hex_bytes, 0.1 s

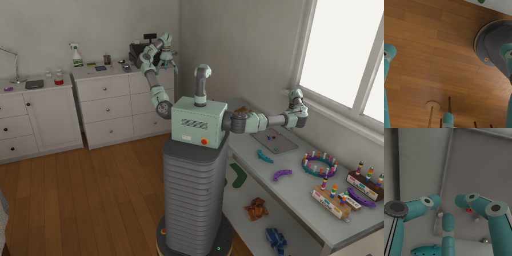R 690 937 1708, 0 100 0, -99 0 -11, 24, tips 0 -20 146, 17 10 146, -17 10 146. L -174 645 1999, 0 100 0, 94 0 -34, 142, tips 0 82 147, 71 -41 147, -71 -41 147. Base. Camera 1044, 1 49 87, 100 -2 0

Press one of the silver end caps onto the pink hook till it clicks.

71283987A80880D7CBD52800800800800800800800800800800800800800800800000800800800800800800800800800800800800
